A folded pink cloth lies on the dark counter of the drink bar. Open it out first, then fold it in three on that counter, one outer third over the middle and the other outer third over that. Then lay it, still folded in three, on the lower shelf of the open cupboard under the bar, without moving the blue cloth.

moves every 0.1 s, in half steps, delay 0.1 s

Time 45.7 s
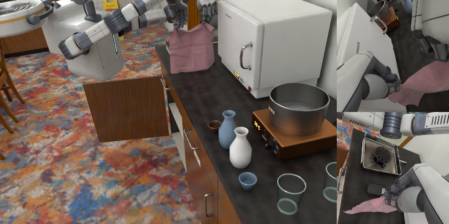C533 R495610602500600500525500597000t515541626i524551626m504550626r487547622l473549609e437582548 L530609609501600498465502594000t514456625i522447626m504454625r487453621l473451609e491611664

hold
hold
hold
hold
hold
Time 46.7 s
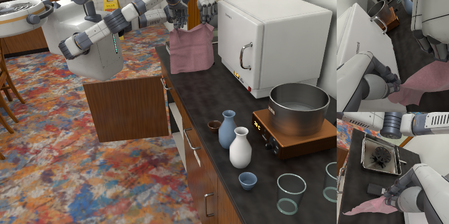C533 R495610602500600500525500597000t515541626i524551626m504550626r487547622l473549609e437582548 L530609609501600498465502594000t514456625i522447626m504454625r487453621l473451609e491611664

hold
hold
hold
hold
R507518495 L505518496
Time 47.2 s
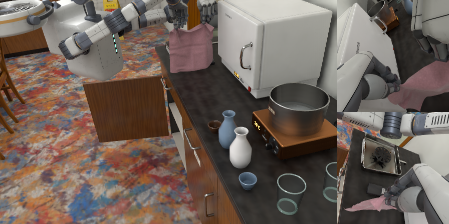C533 R495610602500600500525500597000t515541626i524551626m504550626r487547622l473549609e437582548 L530609609501600498465502594000t514456625i522447626m504454625r487453621l473451609e491611664

R512538488 L512540488
R516556472 L519558473
R517568452 L518568456
R518572434 L517572437
R519572425 L519572425
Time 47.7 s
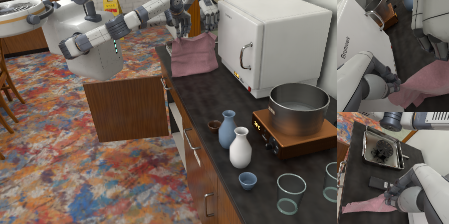C533 R498621596500600500525500597000t515541626i524551626m504550626r487547622l473549609e438589543 L533621603501600498465502594000t514456625i522447626m504454625r487453621l473451609e491617664

R517570421 L519572421
R517570420e494534470 L517570421
R515568422497500499500 L516568424
R515564422497500497500 L516566424
R515560422499500492500 L518562423
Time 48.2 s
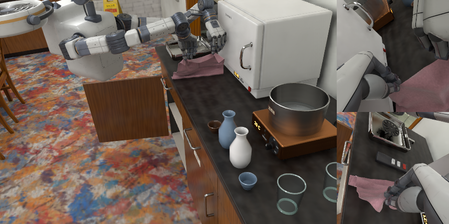C533 R503641575500600500525500597000t515541626i524551626m504550626r487547622l473549609e437600534 L538640582500600498465502594000t514456625i522447626m504454625r487453621l473451609e493625651

R514554423499500487500 L518556423500498500500
R514550423497500486500 L516552424
R513548427496500484500 L515548427
R510546440498500486500 L514546440
R508542456498500490500 L510540455
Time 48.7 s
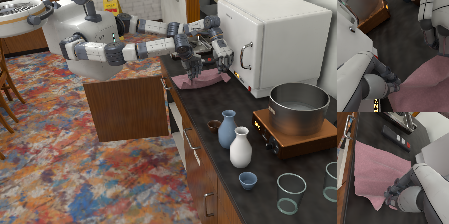C533 R508655554511599498525499597000t515541626i524551626m504550626r487547622l473549609e434609526 L542655561500600498465502594000t514456625i522447626m504454625r487453621l473451609e493628633

R504538479 L505538481
R500534500 L502534499
R499532509 L500532511
R498532512501500502500 L498530512
R498528512502500504500 L498526510
